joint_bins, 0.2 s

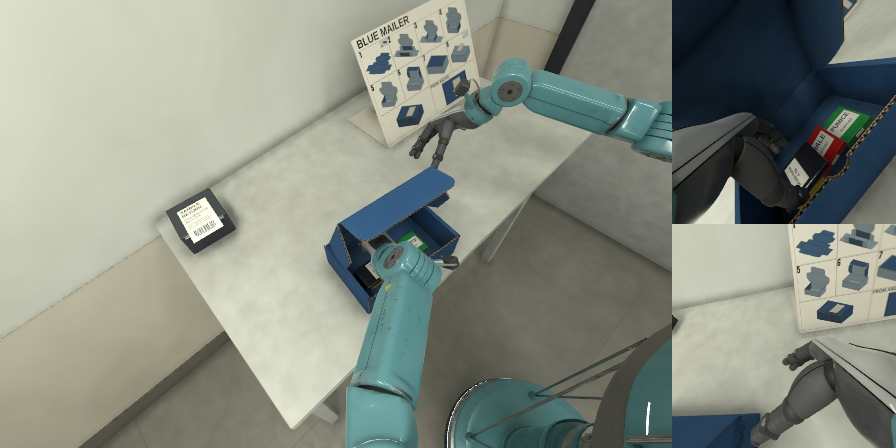R joints 56 33 -39 73 56 -68 74, 632 -212 125, 4 72 -70, 76 -48 -44, 95, tips 15 -8 124, 21 101 126, 4 102 125. L joints 76 23 -96 85 36 -49 60, 570 39 52, 9 -3 -100, -92 39 -9, 65, tips 15 -6 124, 21 -86 125, 4 -86 125. Torso joints 359. Base. Camera 366 301 675, 45 -36 -82, -73 -68 -10

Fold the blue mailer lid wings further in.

128 128 128 129 128 128 129 224 128 135 128 128 123 128 128 121 128 121 144 132 148 96 142 138 139 128 120 128 128 135 128 128 135 129 128 128 128 128
